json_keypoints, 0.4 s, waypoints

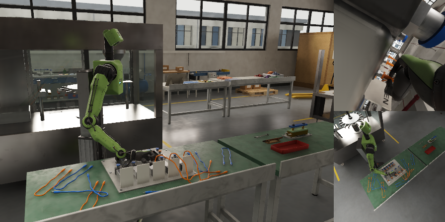R 476 -428 942, 83 -54 -13, 55 83 2, 1, tips 18 35 105, 19 56 107, 6 46 63, -10 44 56. Base. Camera 747 -1870 1629, -14 96 -24, 99 15 1
{"arm": {"points": [376.4, -362.8, 957.6, 470.3, -436.5, 941.3, 481.6, -419.4, 941.8], "thumb": [17.6, 35.5, 105.0], "index": [18.8, 56.4, 107.3], "middle": [6.4, 45.6, 62.6], "ring": [-10.0, 43.7, 55.5]}, "base": [0.0, 0.0, 0.000]}

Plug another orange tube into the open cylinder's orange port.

{"arm": {"points": [377.2, -363.8, 956.5, 468.0, -442.0, 940.0, 485.2, -416.2, 940.8], "thumb": [17.4, 27.7, 106.1], "index": [17.5, 65.4, 107.4], "middle": [6.4, 44.1, 66.7], "ring": [-10.0, 42.2, 59.0]}}
